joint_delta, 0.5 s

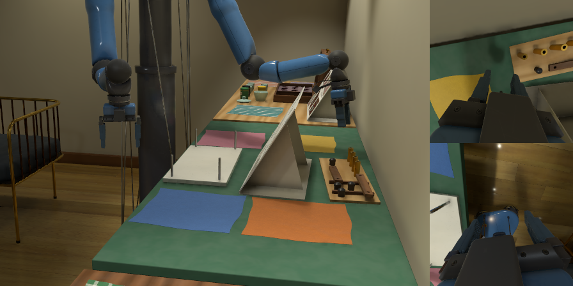R joints -9 16 89 0 -105 9, 527 -142 917, 0 0 -100, 0 -100 0, 94. L joints 57 21 83 1 -94 -6, 371 651 933, 12 14 -98, 77 -63 1, 44. Torso joints 768. Base. Camera 2113 -104 1338, -95 16 -26, 16 99 2

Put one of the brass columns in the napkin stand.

L446619253481551729500
